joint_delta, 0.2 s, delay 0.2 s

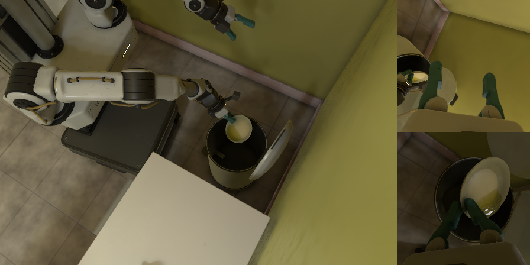R joints -18 90 29 70 60 -40 -96, 522 89 425, 60 -1 -80, 49 -78 38, 3. L joints 27 22 14 133 6 -23 -100, 489 281 697, 72 17 -67, 65 15 74, 71. Torso joints 407. Camera 658 -389 1497, -20 33 -92, 93 35 -8

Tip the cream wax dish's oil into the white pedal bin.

R508521521499382458733497
